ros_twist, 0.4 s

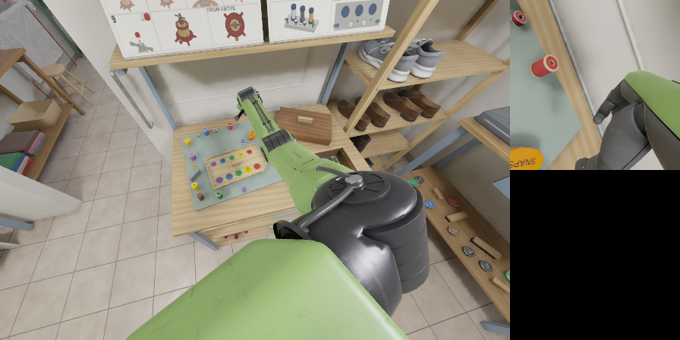R 689 -432 967, -6 -42 -90, 100 0 -7, 31, tips 15 15 124, 15 78 125, 6 44 74, -10 40 66. Base. Camera 106 -41 1572, 43 -31 -85, -59 -81 0

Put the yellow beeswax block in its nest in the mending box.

twist: {linear: {x: 0.000, y: 0.000, z: 0.000}, angular: {x: 0.00, y: 0.00, z: 0.00}}
gripper: {position: 0.031}
thumb: {thumb_x: 0.000, thumb_y: 0.000, thumb_z: 0.000}
index: {index_x: 0.000, index_y: 0.000, index_z: 0.000}
middle: {middle_x: 0.000, middle_y: 0.000, middle_z: 0.000}
ring: {ring_x: 0.000, ring_y: 0.000, ring_z: 0.000}
cmd_vel: {linear: {x: 0.000, y: 0.000}, angular: {z: 0.570}}
